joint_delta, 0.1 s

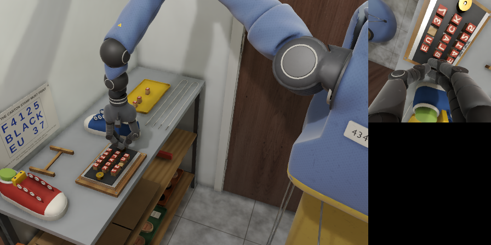R joints 34 122 -71 125 -49 5 152, 262 -750 890, 0 0 -100, 62 -79 0, 0, tips 0 -8 176, 15 4 177, -15 5 178. Torso joints 686. Base. Camera 856 -39 1670, -64 -47 -60, -61 80 2

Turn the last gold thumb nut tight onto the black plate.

R489504508500501505312500t500502499i500500500m500499499
